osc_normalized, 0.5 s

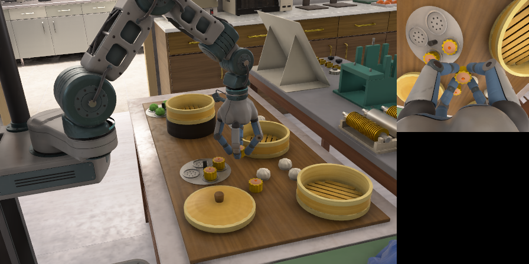R 536 -35 798, 1 0 -100, 91 -42 1, 31, tips 0 -24 157, 25 0 157, 0 26 157, -25 0 158. Base. Camera 215 -960 1306, 20 89 -42, 97 -24 -5

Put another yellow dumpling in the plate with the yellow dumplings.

[-0.640, 0.145, -0.021, 0.004, 0.003, 0.123, 0.80, 0.000, 0.000, 0.000, 0.000, 0.000, 0.000, 0.000, 0.000, 0.000, 0.000, 0.000, 0.000, 0.000, 0.000, 0.000]
